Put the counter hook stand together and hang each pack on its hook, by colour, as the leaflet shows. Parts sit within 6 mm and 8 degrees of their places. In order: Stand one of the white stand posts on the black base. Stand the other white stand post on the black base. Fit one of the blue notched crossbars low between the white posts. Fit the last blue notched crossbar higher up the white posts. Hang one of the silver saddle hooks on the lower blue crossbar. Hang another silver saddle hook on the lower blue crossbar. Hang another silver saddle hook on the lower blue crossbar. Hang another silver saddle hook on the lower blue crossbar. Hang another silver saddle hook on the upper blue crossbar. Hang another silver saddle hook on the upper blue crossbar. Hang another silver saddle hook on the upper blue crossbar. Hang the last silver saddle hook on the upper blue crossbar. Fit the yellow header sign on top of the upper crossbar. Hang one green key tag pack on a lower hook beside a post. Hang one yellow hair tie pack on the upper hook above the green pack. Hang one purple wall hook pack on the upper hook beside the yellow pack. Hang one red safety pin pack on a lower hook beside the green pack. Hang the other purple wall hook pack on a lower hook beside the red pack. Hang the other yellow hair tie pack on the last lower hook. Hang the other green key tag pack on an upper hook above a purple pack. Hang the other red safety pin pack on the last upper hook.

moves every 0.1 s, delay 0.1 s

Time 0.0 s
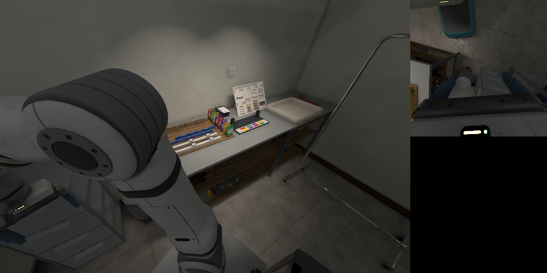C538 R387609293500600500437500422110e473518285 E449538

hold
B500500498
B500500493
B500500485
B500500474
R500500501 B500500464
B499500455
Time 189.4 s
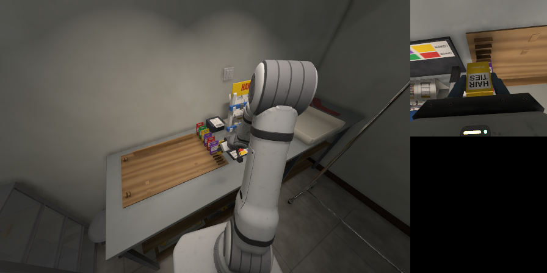C541 R524650398474581552411500455057e534523316 E486541

R552476504501499500500
R553478506
R553480508500499500500
R553481511499499499500
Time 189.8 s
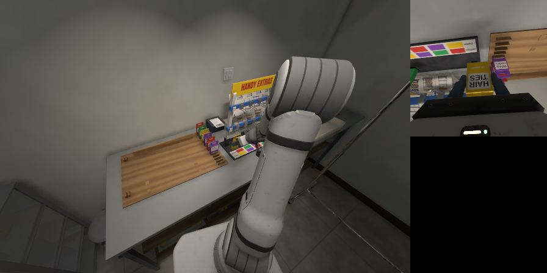C541 R547637399472579554411499454057e541521309 E486541

R554482513
R553482515499499499500
R552482516
R551482518499500499500
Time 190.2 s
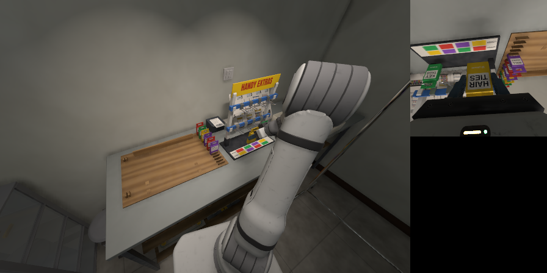C541 R570629404471580552412499453057e549524312 E486541

R550481520499500499500
R549479522499500499500
R547478525
R544478527499500499500
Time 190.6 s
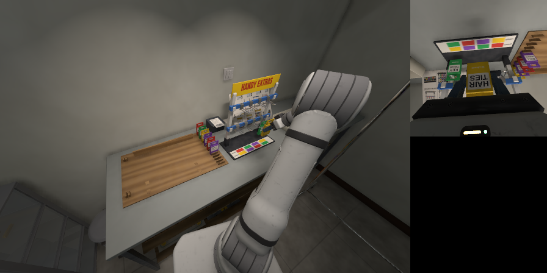C541 R591621413472581551412499452057e559529317 E486541

R539478532
R532480536
R516487537
R501494535
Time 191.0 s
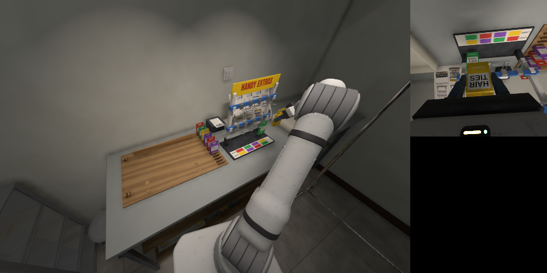C541 R607612426472582549412499452057e568539326 E486541

R493499527
R492501518
R496501509
R498500503
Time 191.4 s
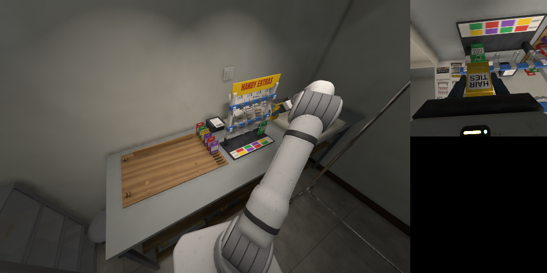C541 R607611437472582550412499452057e570546334 E486541

hold
hold
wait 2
R498500501
R496500503499500500500
